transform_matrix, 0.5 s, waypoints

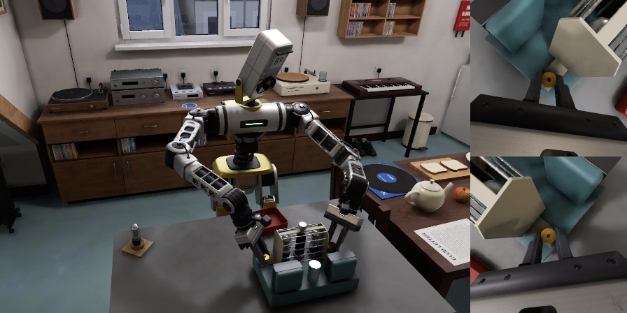R 635 -99 76, 30 40 -87, 81 -59 0, 23. L 625 137 75, 28 -41 -87, -83 -56 0, 23. Base. Camera 1403 -371 856, -86 20 -47, 21 98 1
right matrix: 0.509 0.808 0.297 0.635 0.701 -0.590 0.401 -0.099 0.500 0.004 -0.866 0.076; gripper: 0.023
left matrix: 0.488 -0.826 0.281 0.625 -0.717 -0.563 -0.411 0.137 0.498 -0.001 -0.867 0.075; gripper: 0.023
base: 0.000 0.000 0.000

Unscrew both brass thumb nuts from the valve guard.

right matrix: 0.117 0.991 0.071 0.636 0.858 -0.137 0.495 -0.101 0.500 0.003 -0.866 0.076; gripper: 0.000
left matrix: 0.767 -0.465 0.442 0.624 -0.404 -0.885 -0.231 0.136 0.499 -0.001 -0.867 0.075; gripper: 0.000
